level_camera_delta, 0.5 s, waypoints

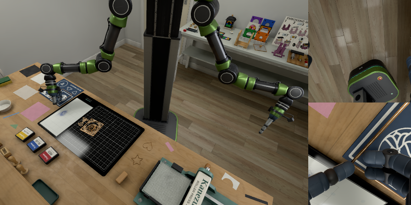R -626 874 834, 0 100 0, -20 0 98, 10, tips 0 -15 128, 12 13 131, -12 13 131. L 724 811 631, 1 100 -1, -75 0 -66, 126, tips 0 75 145, 12 -74 147, -12 -74 147. Base. Camera 898, 3 71 70, 100 -4 0

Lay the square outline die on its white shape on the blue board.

R500518497500500502490t500507496i500494496m500495498 L500500500 B500500500
